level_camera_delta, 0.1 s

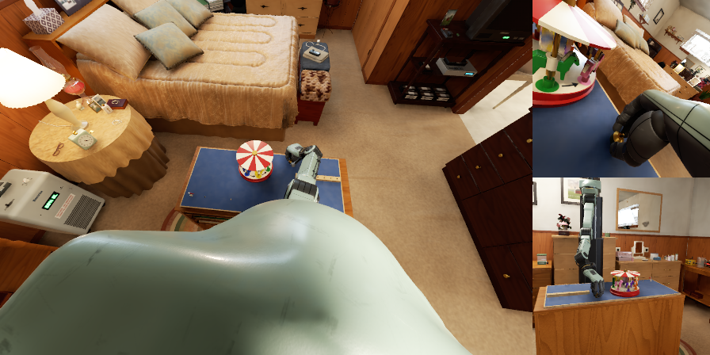R 158 929 634, -3 100 5, -41 -6 91, 18, tips 19 33 149, 31 71 150, 8 71 150, -13 49 71. Base. Head 21 62. Camera 1726, 0 88 48, 100 0 0

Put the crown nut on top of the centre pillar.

R498472500500498500485t501512497i499495499m500495498r500501498 B500500500 E499500
